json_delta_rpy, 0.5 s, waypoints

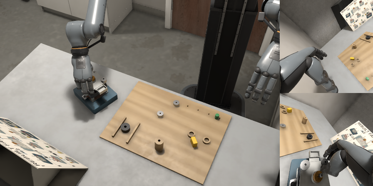R 472 -522 117, -1 0 -100, 96 28 -1, 26, tips 16 25 123, 25 67 124, 6 68 124, -13 40 66. L 521 61 316, 0 0 -100, -93 36 0, 96, tips 17 13 122, 29 -106 123, 6 -107 125, -18 -107 121. Base. Camera 1204 -132 1038, -62 -16 -77, -21 98 -3

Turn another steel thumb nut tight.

{"right": {"position": {"x": 0.5, "y": -0.1, "z": 3.2}, "rotation": {"roll": 0.2, "pitch": -0.7, "yaw": 19.2}, "grip": 0.24, "thumb": {"thumb_x": 0.4, "thumb_y": 1.9, "thumb_z": 0.1}, "index": {"index_x": 0.0, "index_y": -1.0, "index_z": 0.0}, "middle": {"middle_x": 0.0, "middle_y": -2.1, "middle_z": 0.0}, "ring": {"ring_x": 0.0, "ring_y": -0.1, "ring_z": 0.9}}, "left": {"position": {"x": 0.0, "y": 0.1, "z": -0.1}}}
